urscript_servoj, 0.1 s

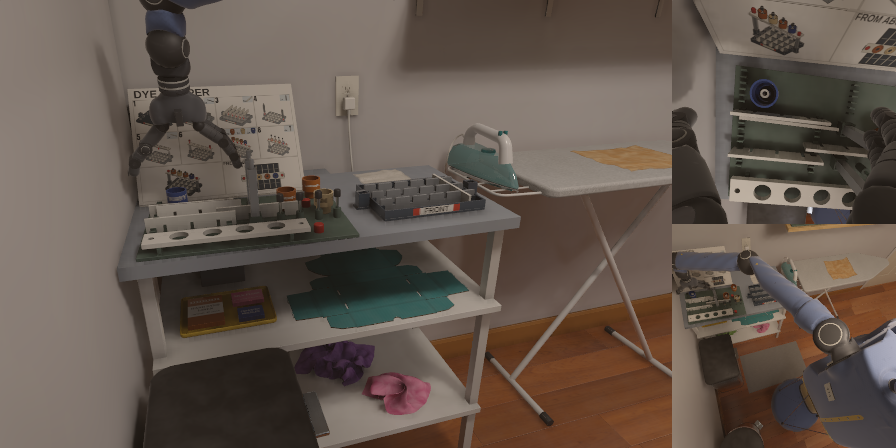R joints 60 76 -75 49 -69 -9 -114, 563 -1081 118, -4 -24 -97, -100 6 2, 152, tips 0 -111 164, 15 109 165, -15 110 165. Torso joints 924. Base. Camera 619 -34 402, -34 -86 -39, -93 37 0
servoj([1.0392, 1.3255, -1.3125, 0.8537, -1.2061, -0.1629, -1.9955])
rq_move(0)
set_thumb([0.000, -0.111, 0.164])
set_index([0.015, 0.109, 0.165])
set_middle([-0.015, 0.110, 0.165])
set_torso([0.924])
set_base([0.000, 0.000, 0.0000])

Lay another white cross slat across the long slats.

servoj([0.9974, 1.3037, -1.3192, 0.8279, -1.1468, -0.1430, -2.0048])
set_base([0.000, 0.000, 0.0003])
